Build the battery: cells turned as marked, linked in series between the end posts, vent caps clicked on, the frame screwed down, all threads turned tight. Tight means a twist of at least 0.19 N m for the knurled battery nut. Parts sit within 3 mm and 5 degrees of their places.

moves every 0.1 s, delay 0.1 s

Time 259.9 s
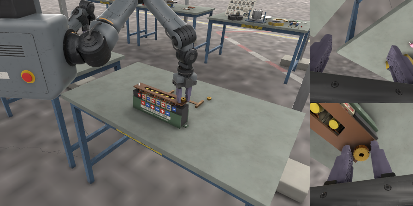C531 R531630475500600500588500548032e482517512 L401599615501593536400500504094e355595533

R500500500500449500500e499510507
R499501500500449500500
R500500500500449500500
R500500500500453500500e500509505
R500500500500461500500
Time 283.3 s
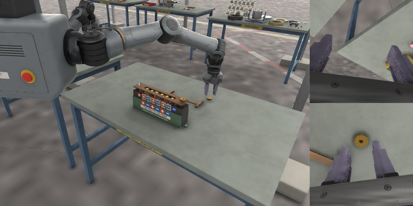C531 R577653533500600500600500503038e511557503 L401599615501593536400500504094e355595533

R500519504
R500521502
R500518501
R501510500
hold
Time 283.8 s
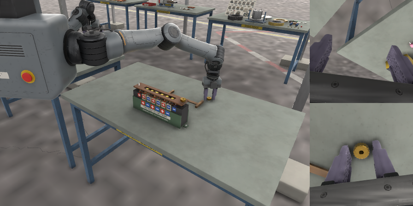C531 R577662534500600500600500503038e513564501 L401599615501593536400500504094e355595533

R500500501
R500500501499500500462
hold
hold
hold
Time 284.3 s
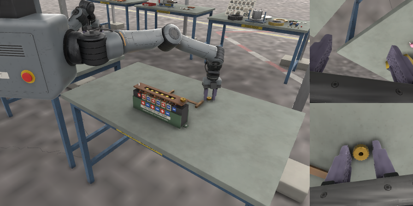C531 R577662534500600499600500503038e513565500 L401599615501593536400500504094e355595533

hold
hold
hold
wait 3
R500491500
R500481500
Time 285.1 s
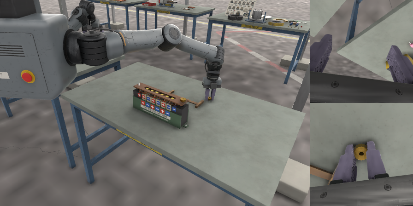C531 R577662534500600499600500503021e513564501 L401599615501593536400500504094e355595533

R500474501
R500474500
R500483499
R500494499500500500500
hold
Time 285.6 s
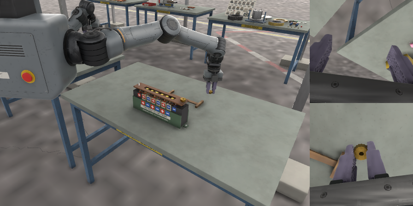C531 R577651534500600500600500503021e511556502 L401599615501593536400500504094e355595533

hold
B499501501
B494505510
R499501500 B485512526
B475520544
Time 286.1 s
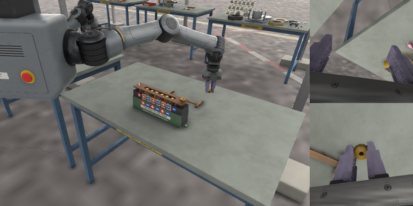C531 R573650538500600500600500507021e507556504 L394599613500593536400500501094e349595530

B468525556
B464527561
B466526558
B471522549
B480515534
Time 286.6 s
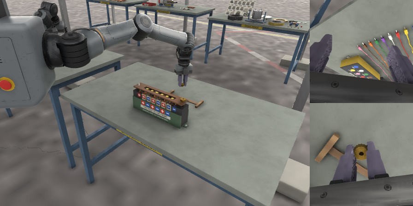C531 R533651558500600499596500528021e477556512 L343599594493593535402500480094e318595504

B491507516
R504497502
hold
hold
hold
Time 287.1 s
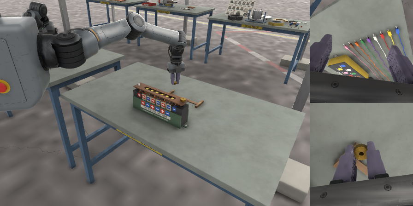C531 R529650561500600500595500530021e474556513 L338599592492593535403500477094e315595500

hold
hold
hold
hold
hold
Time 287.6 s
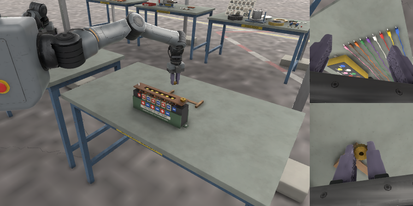C531 R529651561500600500595500530021e473556513 L337599591492593535403500477094e315595500

R495493496500499500500
R489486491500495500500
R480484485500484500500
R474486478499473500500
R473486477499467500500
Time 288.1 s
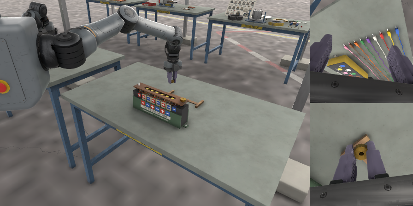C531 R521645554500600500586500551021e459548520 L337599591492593535403500477094e315595500

R475488478499463500500
R476489479499462501500e464498512
R476488479500462501500e467492508
R475488479500462500500e470488505
R475489479499462500500e472484502
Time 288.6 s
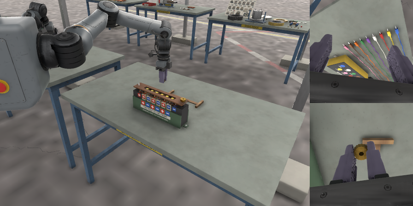C531 R507638543500600501532499595021e439544526 L337599591492593535403500477094e315595500

R475489479499462500500e473487501
R476488479499461500500e474484499
R476489479499461500500e475488499
R476489479499462500500e476485497
R475489479499462500500e475489497
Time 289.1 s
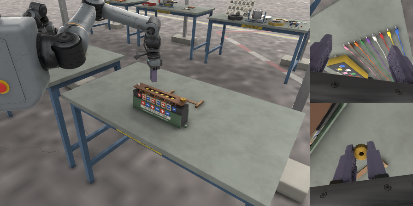C531 R495632532501600500467500595021e427537526 L337599591492593535403500477094e315595500

R475488479500462501500e474495498
R475488478500465500500e475491495
R476488479499470500500e477484492
R480490483499480500500e482487493
R486494488499491500500
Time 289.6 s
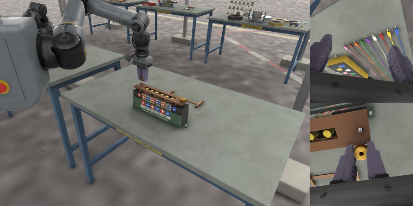C531 R481625520501600501417500556021e412530523 L337599591492593535403500477094e315595500

R493497494500497500500
R498499498
R500500500
hold
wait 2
R498503496
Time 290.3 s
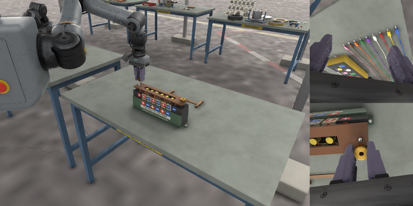C531 R479625518501600501415500553021e410529522 L337599591492593535403500477094e315595500

R496505493499500501500
R497506495
R499507498500500500500
R500507500
R500506500
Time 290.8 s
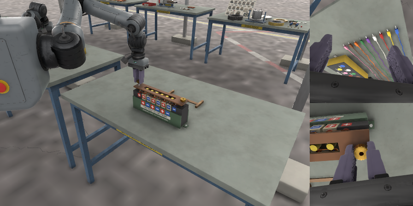C531 R478628516500600500415500553021e410531523 L337599591492593535403500477094e315595500

R500504500
hold
hold
R500501500500513500500
R500501500500528500500
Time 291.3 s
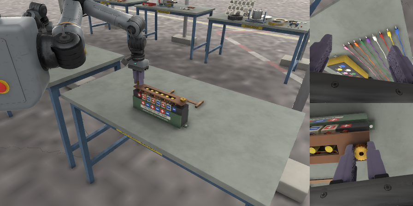C531 R478629516500600500420500560021e410532523 L337599591492593535403500477094e315595500

R500501500500540500500e503492497
R500501500500548500500
R500501500500552500500
R500501500500553500500e504490496
R500501500500553500500
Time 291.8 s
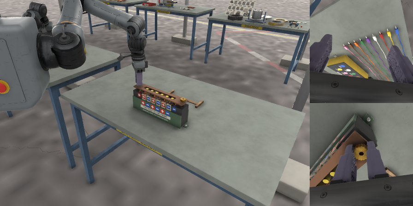C531 R478629516500600500494500600021e411527521 L337599591492593535403500477094e315595500

R500501500500552500500
R500501500500553500500e504490496
R500501500500553500500
R500501500500553500500
R500501500500553500500e505489495
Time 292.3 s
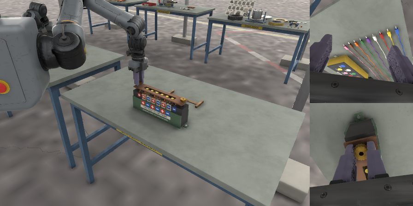C531 R478629516500600500580500560021e413522519 L337599591492593535403500477094e315595500

R500501501500552500500
R500501501500552500500
R500501501500552500500e506490495
R500501500500553500500
R500501500500553500500
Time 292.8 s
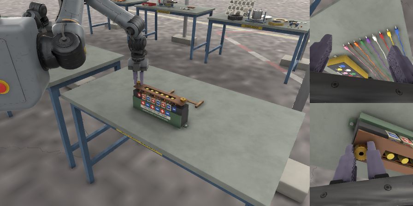C531 R478629516500600500594500466021e416516516 L337599591492593535403500477094e315595500

R500501500500552500500e507490494
R500501501500552500500
R501501501500552500500
R501501500500553500500e508490493
R501501500500553500500
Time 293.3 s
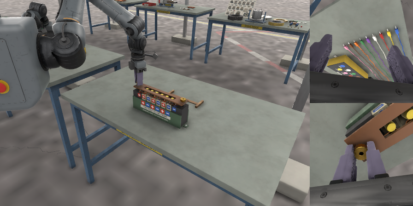C531 R478629516500600500524500403021e420511513 L337599591492593535403500477094e315595500

R501501500500552500500
R501501500500552500500e508490493
R501500500500552500500
R501500500500552500500
R501500500500552500500
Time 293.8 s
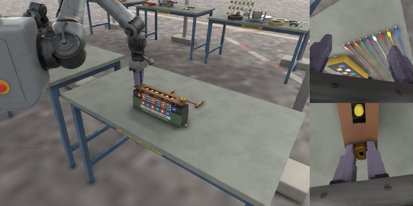C531 R478629516500600500432500426021e424506509 L337599591492593535403500477094e315595500

R501500500500551500500e510491492
R501500500500547500500
R500500500500540500511
R500500500500523500500
R500500500500508500500
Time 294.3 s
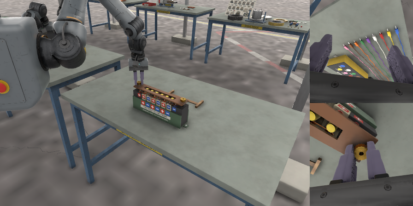C531 R478629516500600500400500493021e427503506 L337599591492593535403500477094e315595500

hold
hold
hold
R500500500500498500500
R500501500500492500500
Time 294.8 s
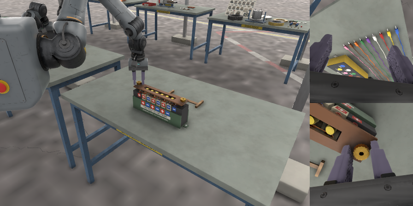C531 R478629516500600500400500493032e427503506 L337599591492593535403500477094e315595500

R500501500500484500500
R500501500500469500500e497504504
R500500500500456500500
R501500500500450500500
R500500501500448500500
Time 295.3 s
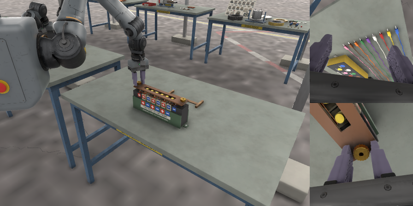C531 R478629516500600500424500435032e425506509 L337599591492593535403500477094e315595500

R500500500500448500500e492508507
R500500500500449500500
R500500500500449500500
R500500500500449500500
R500500500500449500500e494508506
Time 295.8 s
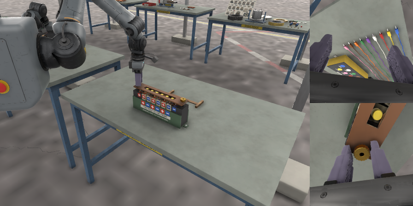C531 R478629517500600500511500401032e420511513 L337599591492593535403500477094e315595500

R500500500500449500500
R500500500500448500500
R500501500500448500500e495509505
R500500500500449500500
R500500500500449500500
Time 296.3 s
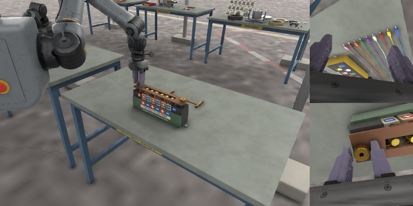C531 R478629517500600500583500445032e417515515 L337599591492593535403500477094e315595500

R500500500500449500500
R500500499500448500500e497508505
R500500500500448500500
R500500500500449500500
R500501500500449500500
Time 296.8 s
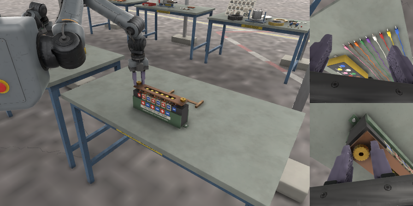C531 R478629516500600500588500547032e413521519 L337599591492593535403500477094e315595500

R500500500500449500500e498508503
R500500500500449500500
R500500500500448500500
R500500500500448500500
R500500500499449500500e498508503
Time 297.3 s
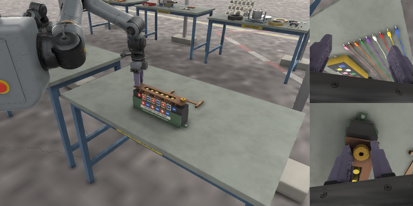C531 R478629516500600501511499599032e411527521 L337599591492593535403500477094e315595500

R501500500499449500500
R500500500500449500500
R500500500500453500500
R500500500500461500500e499505502
R500500500500477500500
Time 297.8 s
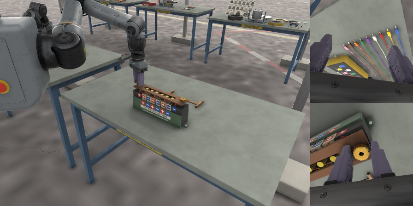C531 R478629516501600500430500571032e410531523 L337599591492593535403500477094e315595500

hold
hold
R500500500500500500468
hold
hold
hold
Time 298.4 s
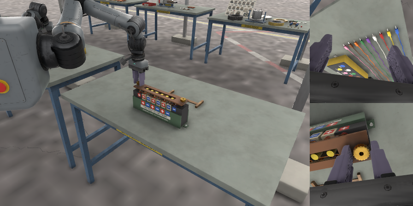C531 R478629516500600500425500566032e410531523 L337599591492593535403500477094e315595500

hold
hold
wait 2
R500500500500513500500
R500500500500528500500
R500500500500541500500
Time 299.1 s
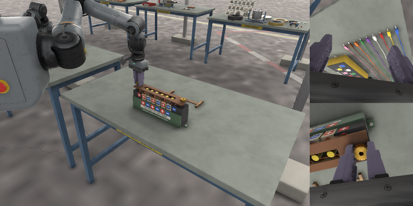C531 R478629516500600500435500576021e410531523 L337599591492593535403500477094e315595500

R500500500500550500500e505488495
R500500500500554500500
R500500500500554500500
R500500500500554500500
R500500500500554500500e505489495
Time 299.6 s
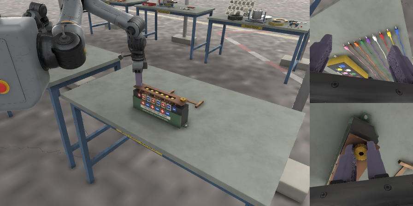C531 R478629516500600500524500597021e412526521 L337599591492593535403500477094e315595500

R500500501501554500500
R500500501501555500500
R500500501500555500500e505489495
R500500501500554500500
R500500501501554500500
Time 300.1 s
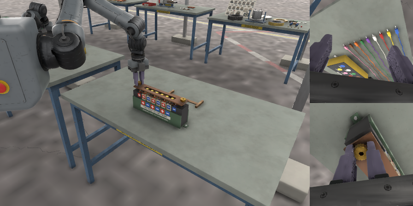C531 R478629516500600499596500529021e415520518 L337599591492593535403500477094e315595500

R500500501500555499500e506489494
R500500501500554500500
R501500501501554500500
R501500501500555499500
R501500501500555499500e506489493
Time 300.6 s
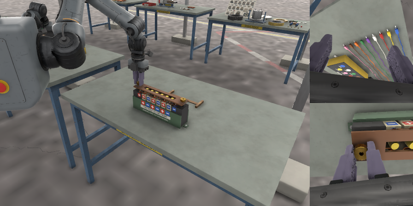C531 R478629516500600500574500433021e418514515 L337599591492593535403500477094e315595500

R501500501500554499500
R501500501500554499500
R501500501500555499500
R501500500500555499500e508489492
R501500500500554499500
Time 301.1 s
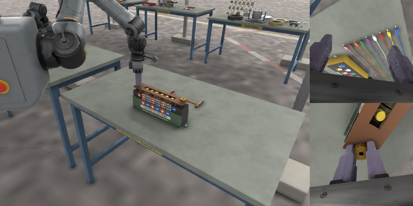C531 R478629516500600500481500402021e422508511 L337599591492593535403500477094e315595500

R501500500500554500500
R501500500500554500500
R501500500500554500500
R501500500500549500500e509491491
R501500500500540500511
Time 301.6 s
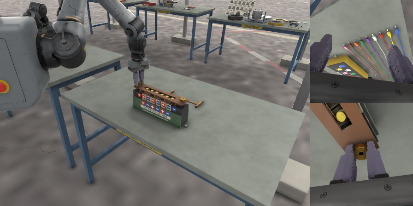C531 R478629516500600500407500464021e427504507 L337599591492593535403500477094e315595500

R501499500500523500500
R500499500500508500500
hold
R500500500
hold
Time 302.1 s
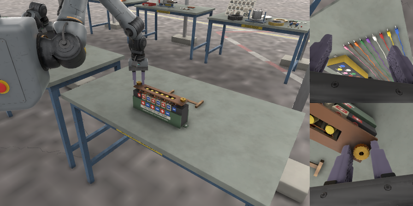C531 R478629516500600500400500493032e428503506 L337599591492593535403500477094e315595500

R500500500500498500500
R500500500500493500500
R500501500500484500500
R500501500500469500500
R500500500500456500500
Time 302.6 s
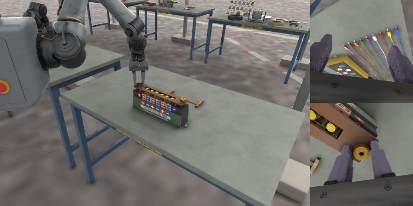C531 R478630516500600500403500474032e426504507 L337599591492593535403500477094e315595500

R500500500500450500500e492507507
R500500500500449500500
R500500500500448500500
R500500500500448500500
R500500500500449500500e493508506
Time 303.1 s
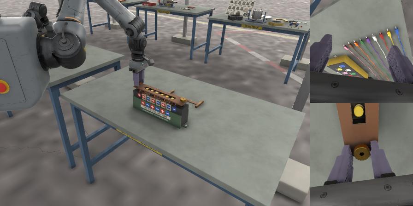C531 R478630517500600500465500406032e421509512 L337599591492593535403500477094e315595500

R500500500500449500500
R500500500500449500500
R500500500500449500500e494508506
R500500500500449500500
R500500500500448500500
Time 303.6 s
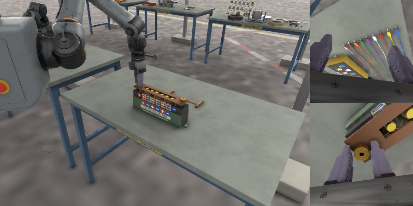C531 R478629516500600500557500418032e418514515 L337599591492593535403500477094e315595500

R500501500500448500500
R500500500500449500500e496508504
R500500500500449500500
R500500500500449501500
R500500500500448501500
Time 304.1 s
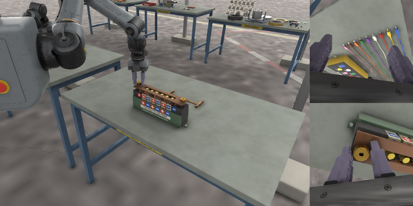C531 R478630516500600500600500501032e415520518 L337599591492593535403500477094e315595500

R500500500500448500500e496508504
R500500500500449500500
R500500500500449500500
R500500500500448500500
R500500500500448500500e498508503
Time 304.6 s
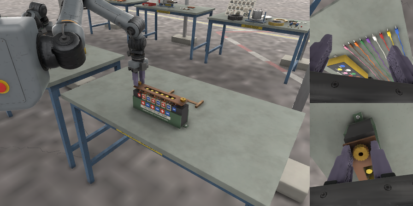C531 R478629516500600500563500578032e413524520 L337599591492593535403500477094e315595500

R500500500500449500500
R500500500500449500500
R500500500500449500500
R500500500500450500500e499508503
R500501500500454500500
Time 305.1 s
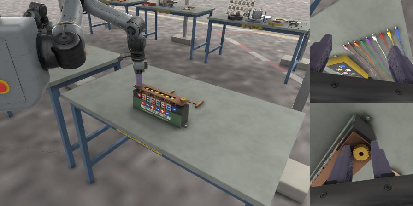C531 R478629516500600500462500593032e410530523 L337599591492593535403500477094e315595500

R500500500500460500500
R500500500500476500500
hold
hold
R501500499499500500468
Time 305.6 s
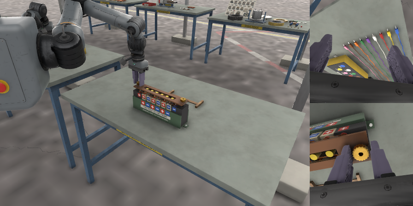C531 R478630517500600500424500565032e410532523 L337599591492593535403500477094e315595500

hold
R500500500
hold
hold
hold
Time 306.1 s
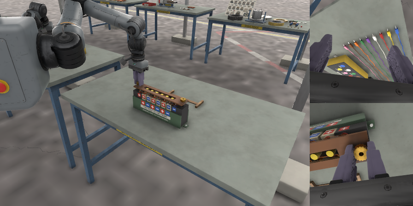C531 R478630516500600500424500565021e410533523 L337599591492593535403500477094e315595500

hold
hold
R500500500500514500500
R500500500500529500500e503492497
R500500500500541500500
R500500500501549500500
